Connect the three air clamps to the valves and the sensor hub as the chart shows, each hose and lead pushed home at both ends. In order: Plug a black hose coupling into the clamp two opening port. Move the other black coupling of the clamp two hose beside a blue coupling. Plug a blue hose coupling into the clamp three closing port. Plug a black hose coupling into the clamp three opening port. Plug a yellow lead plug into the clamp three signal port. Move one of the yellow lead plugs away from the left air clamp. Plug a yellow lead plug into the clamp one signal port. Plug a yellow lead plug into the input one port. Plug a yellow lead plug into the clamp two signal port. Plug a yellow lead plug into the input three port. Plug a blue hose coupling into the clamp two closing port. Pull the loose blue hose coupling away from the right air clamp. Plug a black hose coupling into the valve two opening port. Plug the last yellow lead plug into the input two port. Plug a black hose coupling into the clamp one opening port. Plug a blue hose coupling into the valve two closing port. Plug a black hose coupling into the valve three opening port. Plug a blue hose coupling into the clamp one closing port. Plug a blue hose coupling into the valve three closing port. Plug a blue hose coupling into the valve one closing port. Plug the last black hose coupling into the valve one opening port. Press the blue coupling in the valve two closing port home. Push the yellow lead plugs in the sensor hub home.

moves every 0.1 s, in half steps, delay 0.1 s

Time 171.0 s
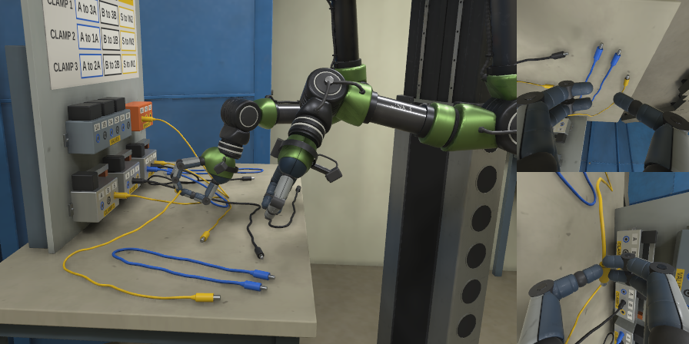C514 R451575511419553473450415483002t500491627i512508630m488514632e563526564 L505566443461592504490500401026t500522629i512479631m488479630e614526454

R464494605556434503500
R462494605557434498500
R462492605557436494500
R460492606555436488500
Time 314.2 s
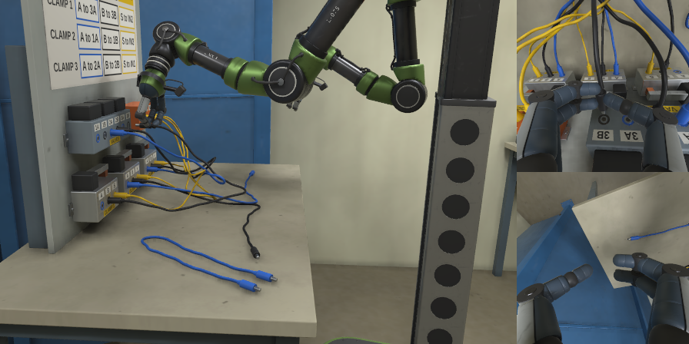C514 R530544661467594508473499404026t500478630i512521630m488521631e616526609 L426545549483598508478505402004t500509627i512489631m488487631e517512530

hold
Lt500496499i500505497m500507497
Lt500499500i500503498m500505497
hold
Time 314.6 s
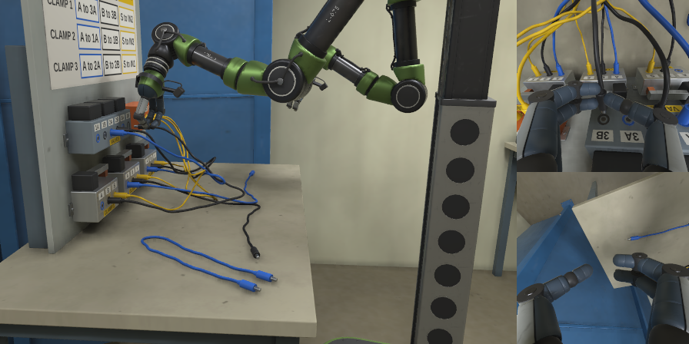C514 R530544661467594508473499404026t500478630i512521630m488521631e616526609 L426545549482598509478505402005t500510627i512489631m488487632e517512530

hold
hold
hold
L504496499t500497499
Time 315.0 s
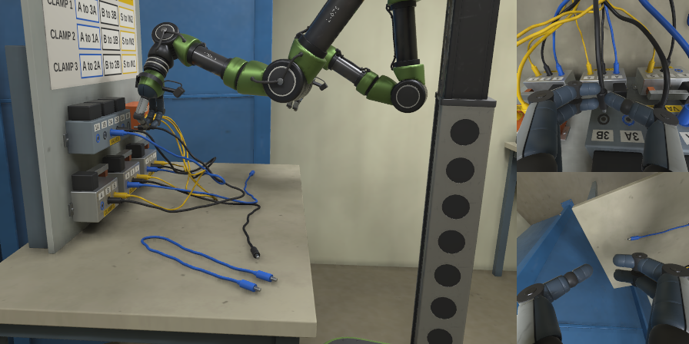C514 R530544661467594508473499404026t500478630i512521630m488521631e616526609 L426545549482598509478505402003t500510628i512490630m488490630e517512530

Lt500498499i500502499m500502499
L504498499t500500502i500502501m500501502
Lt500498503i500503502m500503502
Li500503502
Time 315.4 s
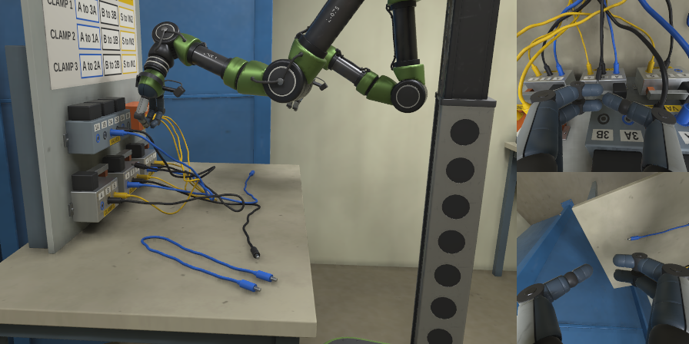C514 R530544661467594508473499404026t500478630i512521630m488521631e616526609 L426545549482598509478505402000t500508628i512492630m488492630e518512530

Lt500500501i500501500m500501500
L504498499t500498498i500502499m500502499
L508494499t500502498i500498499m500497499
L516490498t500509500i500490500m500490500
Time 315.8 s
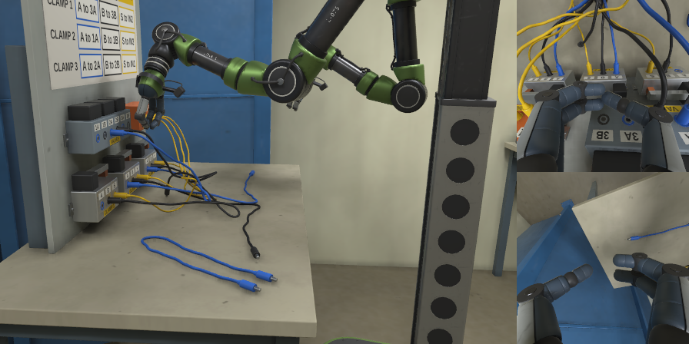C514 R530544661467594508473499404026t500478630i512521630m488521631e616526609 L426545549482598509478505402000t500507629i512495630m488495630e518512530

L528486496t500515501i500485501m500485501
L542482491500498500500t500513501i500487501m500487501
L552482475500494500500
L558486453499488503500i500496500
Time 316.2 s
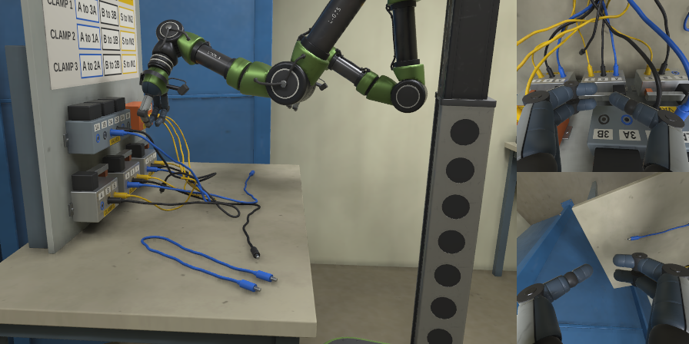C514 R530544661467594508473499404026t500478630i512521630m488521631e616526609 L431543548482598509479505402022t500520629i512481631m488481631e521514529

L564498424499480504500
L566510399499472504500
L571520380498466505500
L574526371498464505500
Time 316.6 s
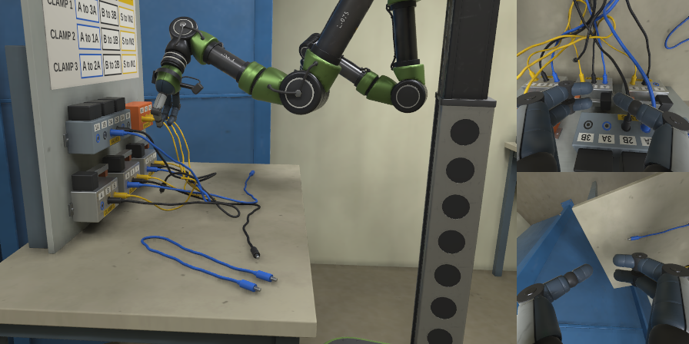C514 R530544661467594508473499404026t500478630i512521630m488521631e616526609 L441543536479597506490504401026t500522629i512479631m488479631e531520522

L582528368498462505500
L586528369498462505500
L591528369496462506500
L592528373496464506500
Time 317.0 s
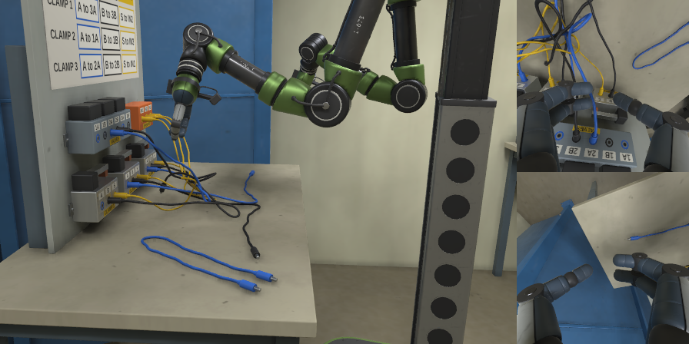C514 R530544661467594508473499404026t500478630i512521630m488521631e616526609 L453547515475597501511503401026t500522629i512479631m488479631e546526514

L595528374496464506500
L597526375496466506500
L600526376496466506500
L600526378495466504500
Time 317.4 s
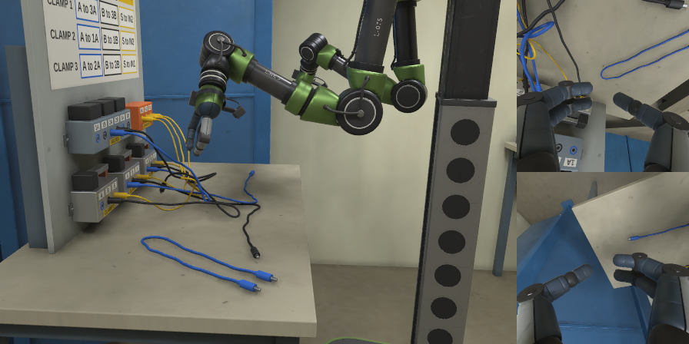C514 R530544661467594508473499404026t500478630i512521630m488521631e616526609 L468552494472596494530502405026t500522629i512479631m488479631e562528511

L603526379495466504500
L604524381495466504500
L606524383495466504500
L607524384495468504500
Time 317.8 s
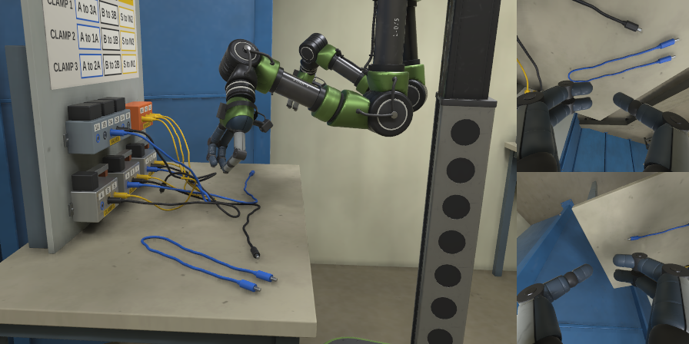C514 R530544661467594508473499404026t500478630i512521630m488521631e616526609 L485556474471595487548502412026t500522629i512479631m488479631e575527512

L609524386494468502500
L609524386492468503500
L612524387492468503500
L613524389492468503500
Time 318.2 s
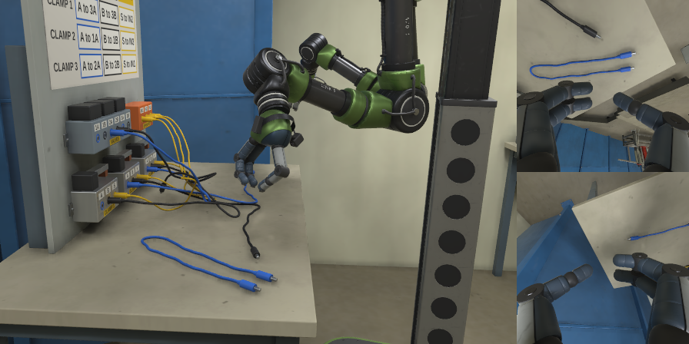C514 R530544661467594508473499404026t500478630i512521630m488521631e616526609 L502560455472594479563501422026t500522629i512479631m488479631e582526519

L616524392494470502500
L617522396494470502500
L611520406494474502500
L600518419494478502500
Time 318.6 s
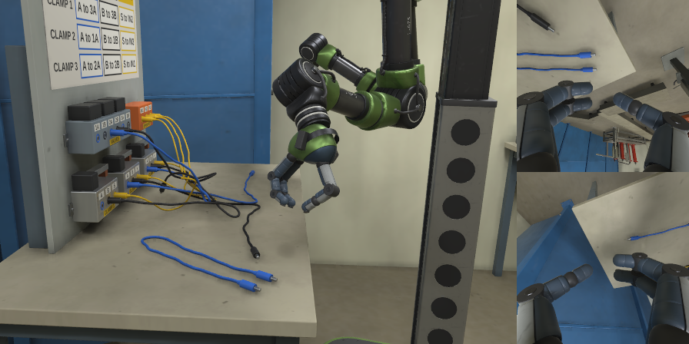C514 R530544661467594508473499404026t500478630i512521630m488521631e616526609 L521564437475593473575501434026t500522629i512479631m488479631e580526526

L577514438496484499500
L556510456497488499500
L531504474497492499500
hold
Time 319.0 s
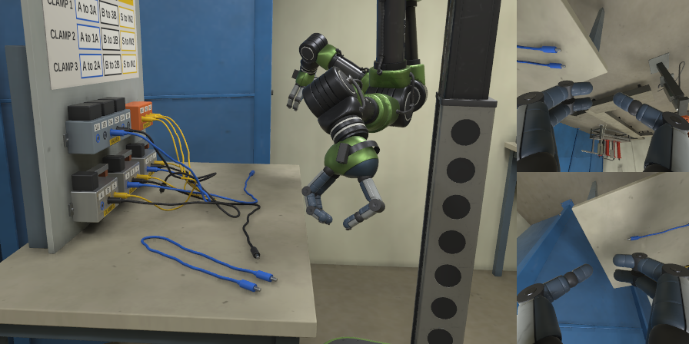C514 R530544661467594508473499404026t500478630i512521630m488521631e616526609 L533566427477592469581501441026t500522629i512479631m488479631e577526528

hold
hold
hold
hold
hold
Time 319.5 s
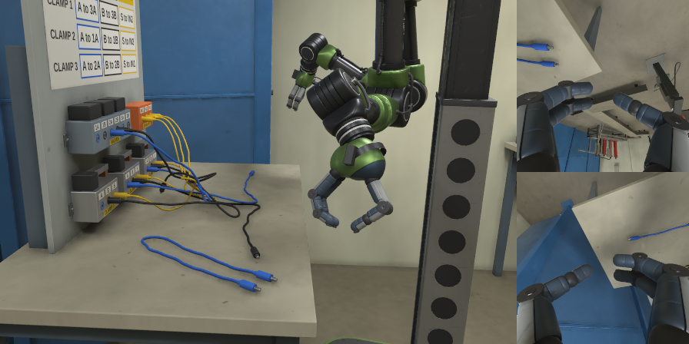C514 R530544661467594508473499404026t500478630i512521630m488521631e616526609 L534566427477592468581500442026t500522629i512479631m488479631e577526528

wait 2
L491498510500504500500
L475496520502510499500
L452490539504520499500
L433484556506530498500
L413478576506540498500
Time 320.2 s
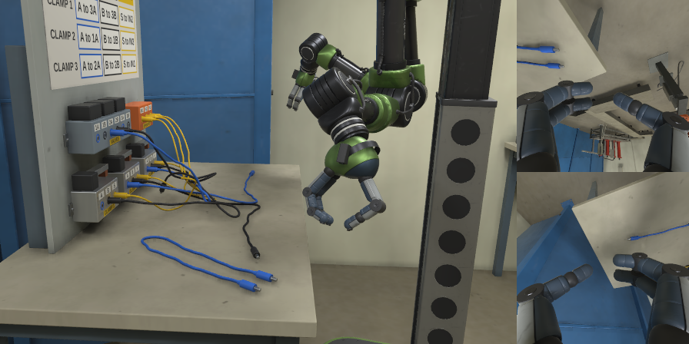C514 R530544661467594508473499404026t500478630i512521630m488521631e616526609 L530565430476593471577500437026t500522629i512479631m488479631e579526527

L399476592508548499500
L391474604508554499500
L390472608509560497500
L392470612508562497500
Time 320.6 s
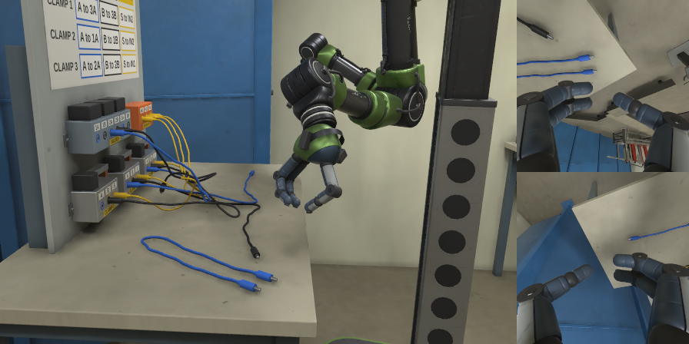C514 R530544661467594508473499404026t500478630i512521630m488521631e616526609 L513562445471594481558501419026t500522629i512479631m488479631e584525524

L392468614508564497500
L396468617508564497500
L396468619507566495500
L399468620507568495500
